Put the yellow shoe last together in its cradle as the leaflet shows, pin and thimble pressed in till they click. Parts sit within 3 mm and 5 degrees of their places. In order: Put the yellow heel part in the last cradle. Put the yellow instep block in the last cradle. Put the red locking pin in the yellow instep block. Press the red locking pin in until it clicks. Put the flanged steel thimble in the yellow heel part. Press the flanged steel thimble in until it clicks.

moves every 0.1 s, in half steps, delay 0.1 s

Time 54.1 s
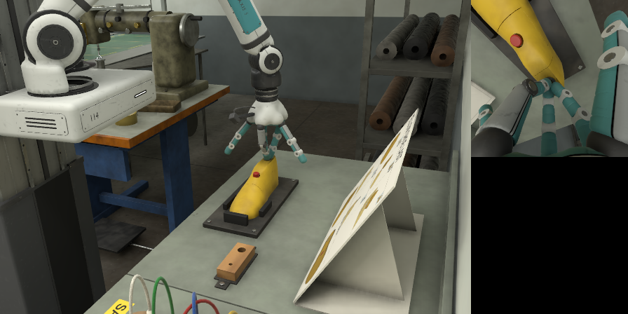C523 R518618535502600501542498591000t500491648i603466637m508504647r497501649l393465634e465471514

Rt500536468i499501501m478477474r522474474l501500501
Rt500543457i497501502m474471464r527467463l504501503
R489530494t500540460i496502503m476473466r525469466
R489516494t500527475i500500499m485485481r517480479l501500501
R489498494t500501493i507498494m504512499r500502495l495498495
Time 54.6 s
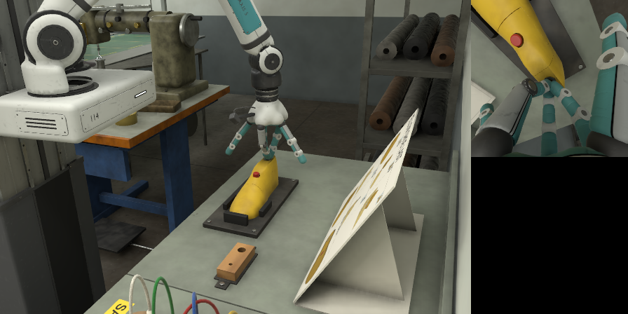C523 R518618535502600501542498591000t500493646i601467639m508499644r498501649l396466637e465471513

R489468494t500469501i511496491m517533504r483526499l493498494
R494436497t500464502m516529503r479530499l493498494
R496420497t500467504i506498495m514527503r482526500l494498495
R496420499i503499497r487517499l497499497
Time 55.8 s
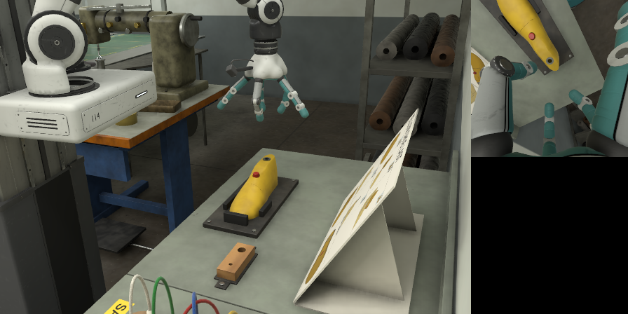C523 R517589534500600500542500591070t500457647i612463629m525534646r475535646l387463629e447456507

hold
hold
hold
hold
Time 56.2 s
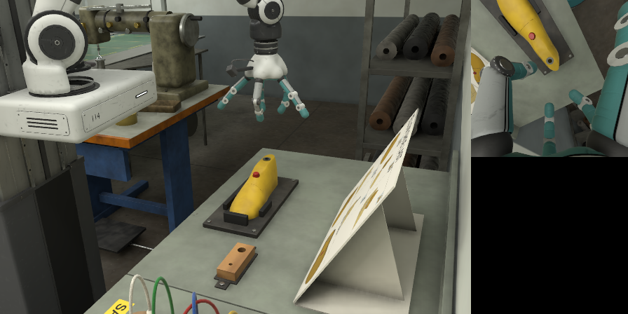C523 R517589534500600500542500591070t500457647i612463629m525534646r475535646l387463629e447456507

hold
hold
hold
hold
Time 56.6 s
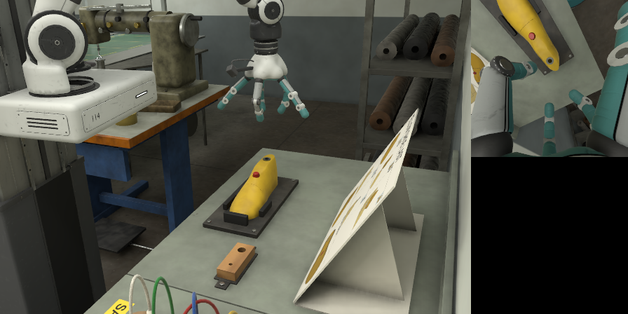C523 R517589534500600500542500591070t500457647i612463629m525534646r475535646l387463629e447457507

done
